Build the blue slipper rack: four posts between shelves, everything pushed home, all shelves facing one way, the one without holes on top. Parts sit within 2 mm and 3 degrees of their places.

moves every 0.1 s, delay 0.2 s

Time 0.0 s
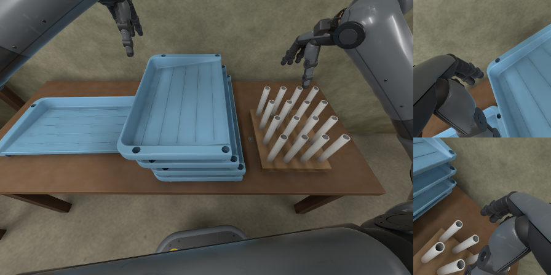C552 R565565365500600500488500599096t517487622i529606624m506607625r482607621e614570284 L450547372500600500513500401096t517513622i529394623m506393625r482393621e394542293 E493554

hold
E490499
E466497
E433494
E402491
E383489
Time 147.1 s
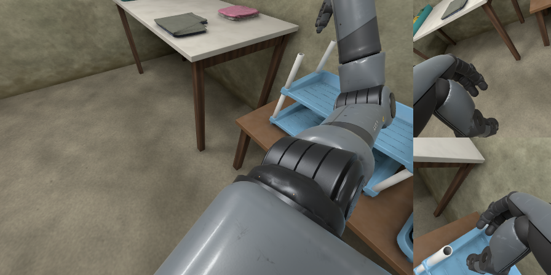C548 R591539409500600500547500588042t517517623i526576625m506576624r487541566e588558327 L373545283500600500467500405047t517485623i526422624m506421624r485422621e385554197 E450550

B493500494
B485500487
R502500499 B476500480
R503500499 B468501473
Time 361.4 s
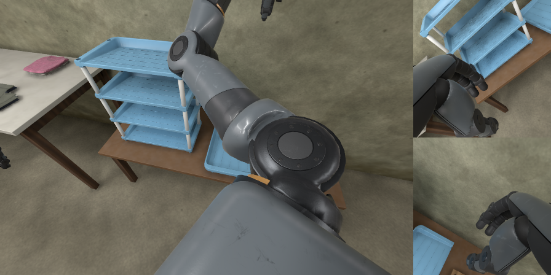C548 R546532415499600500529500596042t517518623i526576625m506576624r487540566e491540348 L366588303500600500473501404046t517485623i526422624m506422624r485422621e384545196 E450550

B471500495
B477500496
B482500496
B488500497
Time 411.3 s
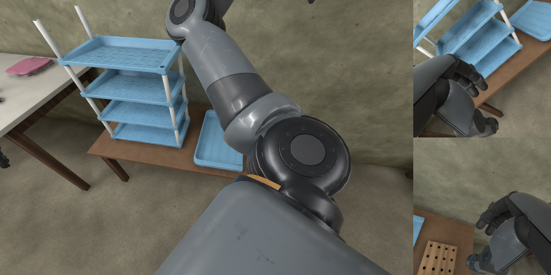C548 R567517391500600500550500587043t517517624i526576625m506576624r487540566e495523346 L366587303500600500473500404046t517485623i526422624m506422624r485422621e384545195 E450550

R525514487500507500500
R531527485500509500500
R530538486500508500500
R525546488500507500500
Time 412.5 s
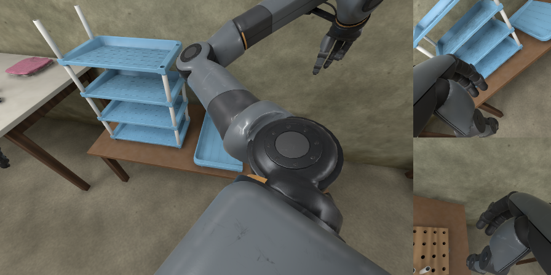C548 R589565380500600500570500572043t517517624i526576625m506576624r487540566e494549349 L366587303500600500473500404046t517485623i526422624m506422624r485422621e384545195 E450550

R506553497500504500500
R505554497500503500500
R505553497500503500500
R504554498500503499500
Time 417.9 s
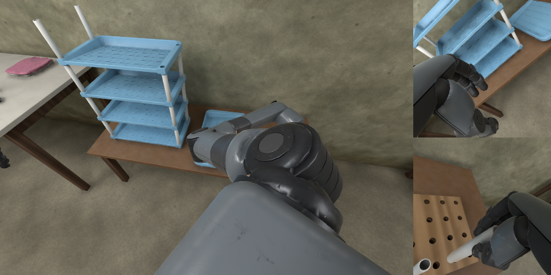C548 R595645383500600500581500559011t515533623i525560624m506562624r487542557e497591332 L366587303500600500473500404046t517485623i526422624m506422624r485422621e384545196 E450550

R502444501499491500500
R501444502500490501500
R500444503500492501500
R499444504500494500500
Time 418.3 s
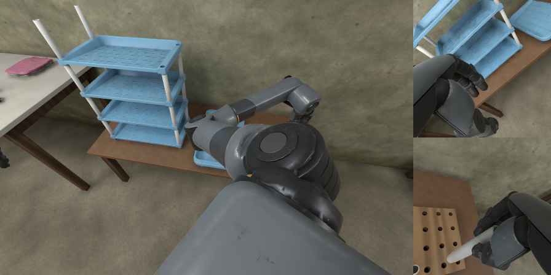C548 R596620383501600500574500568011t515533623i525560624m506562624r487542557e498584338 L366587303500600500473500404046t517485623i526422624m506422624r485422621e384545196 E450550

R498444505500495500500e507475517
R497444505500496500500
R496445507500496501500
R495446509500496501500
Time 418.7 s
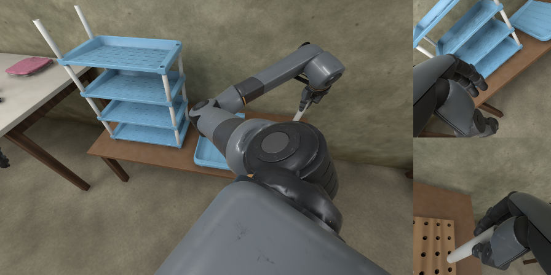C548 R595596385500600500567500574011t515533623i525560624m506562624r487542557e502575346 L366587303500600500473500404046t517485623i526422624m506422624r485422621e384545195 E450550

R494446512500495500500
R491447516500494500500
R488451519500493500500
R486463523500492500500
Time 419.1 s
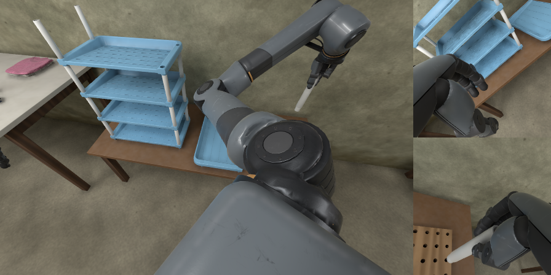C548 R592572389500600500562500578011t515533623i525560624m506562624r487542557e506563351 L366587303500600500473500404046t517485623i526422624m506422624r485422621e384545196 E450550

R485476525501493500500
R490489516501496501500
R497497506
hold
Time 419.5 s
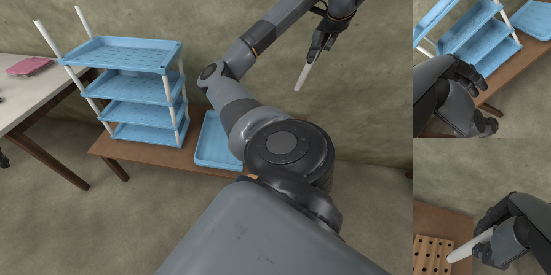C548 R587558399500600500554500584011t515533623i525560624m506562624r487542557e507556353 L366587303500600500473500404046t517485623i526422624m506422624r485422621e384545196 E450550

hold
Rt511547471m500472484r500501500
hold
hold
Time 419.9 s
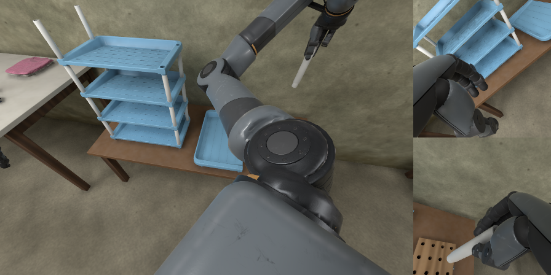C548 R586558399500600500554500584011t515533623i525560624m506562624r487542557e507556353 L366587303500600500473500404046t517485623i526422624m506422624r485422621e384545196 E450550

R500501499
hold
hold
hold
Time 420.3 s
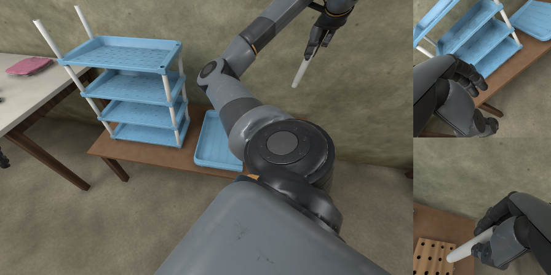C548 R586558399500600500554500584011t516533623i525560624m506562624r486543557e507556353 L366587303500600500473500404046t517485623i526422624m506422624r485422621e384545195 E450550

B502500501
B509500502
B519500504
B530500507
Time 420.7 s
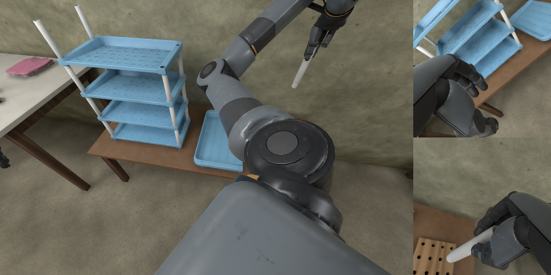C548 R586558399499600500554500584011t516533623i525560624m506562624r486543557e506556354 L366587303500600501473501404046t517485623i526422624m506422624r485422621e384545196 E450550

B539500509
B547500511
B554501512
B559501513
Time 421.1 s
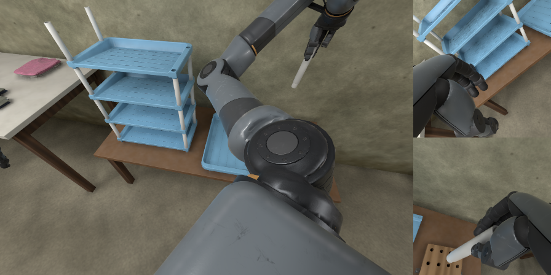C548 R586558399499600500553500584011t516533623i525560624m506562624r486543557e507556353 L366587303500600500473500404046t517485623i526422624m506422624r485422621e384545196 E450550

B563501513
B566501513
B568501515
B567501515
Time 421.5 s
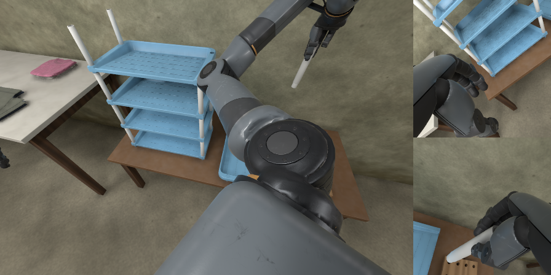C548 R586558399499600500554500584011t516533623i525560624m506562624r486543557e507556353 L366587303500600500473500404046t517485623i526422624m506422624r485422621e384545196 E450550

B565501514
B560501513
B555501512
B549500510
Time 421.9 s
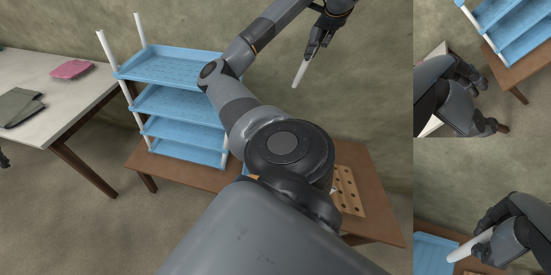C548 R587558399500600500554500584011t516533623i525560624m506562624r486543557e508556353 L366588303500600500473500404046t517485623i526422624m506422624r485422621e385545195 E450550

B541500508
B532500507
B523500507
B513500504
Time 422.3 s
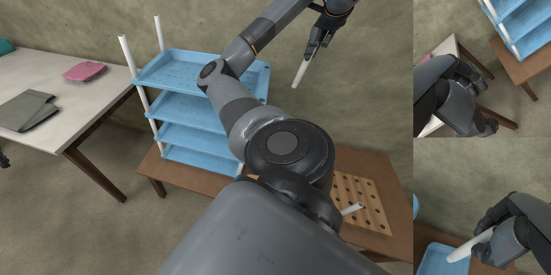C549 R587558399500600500554500584011t516533623i525560624m506562624r486543557e508556352 L366588303501600500473500404046t517485623i526422624m506422624r485422621e385545195 E450550

hold
hold
hold
hold
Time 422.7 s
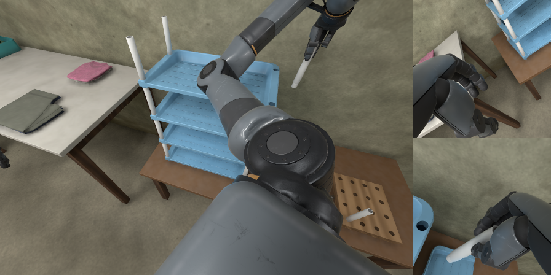C548 R586558399500600500554500584011t516533623i525560624m506562624r486543557e507556353 L366587303500600500473500404046t517485623i526422624m506422624r485422621e384545196 E450550

hold
R497487503500498500500
R495473505500497500500
R492463509500495500500
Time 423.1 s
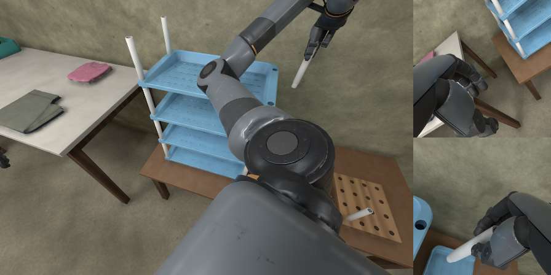C548 R586556399500600500553500585011t516533623i525560624m506562624r486543557e508555353 L366588303500600500473500404046t517485623i526422624m506422624r485422621e385545195 E450550

R488458513500493500500
R482460520500492500500
R478467525501492500500
R476484527501492500500
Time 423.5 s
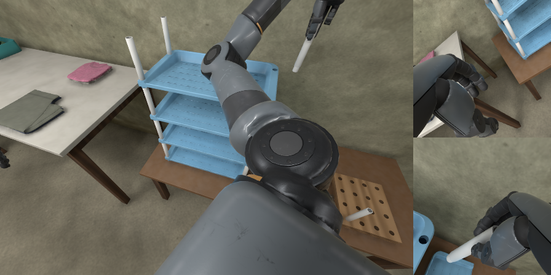C548 R581539406500600499545501590011t516533623i525560624m506562624r486543557e510544355 L366587303500600500473500404046t517485623i526422624m506422624r485422621e384545196 E450550

R477501525501493500500
R485516517t510547471m500472482
R494525507
R500518501500500500500
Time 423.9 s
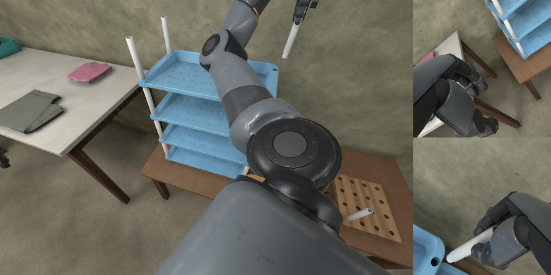C548 R572538415500600500536500593011t517533623i525560624m506561624r486543557e508543354 L366587303500600500473500404046t517485623i526422624m506422624r485422621e384545196 E450550

hold
R501500499
hold
hold
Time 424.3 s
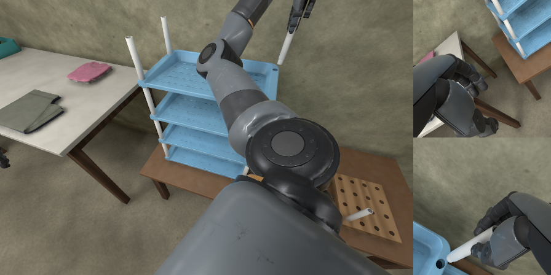C548 R572543416500600500536500593012t517533623i525560624m506561624r486543557e507546354 L366587303500600500473500404046t517485623i526422624m506422624r485422621e384545196 E450550

hold
R494502496
R488505492501500499500
R487506492501500498500
R490506494
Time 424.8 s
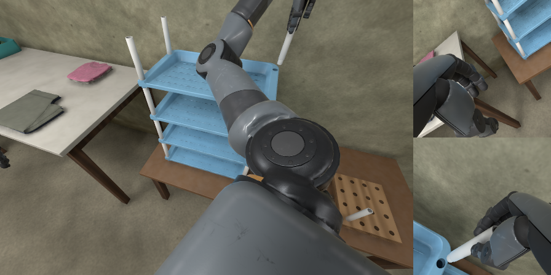C548 R570544415500600500536500593012t517533623i525560624m506561624r486543557e504548353 L366587303500600500473500404046t517485623i526422624m506422624r485422621e384545195 E450550

R496507497
R500507500
R503506501
R502506501
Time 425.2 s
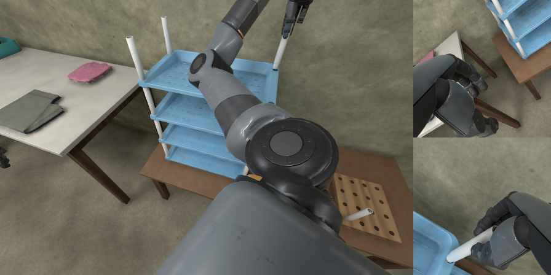C548 R567547413502600501536498593012t517533623i525560624m506561624r486543557e502551352 L366587303500600500473500404046t517485623i526422624m506422624r485422621e385545196 E450550

R501506500
R500506500
R500504500
hold
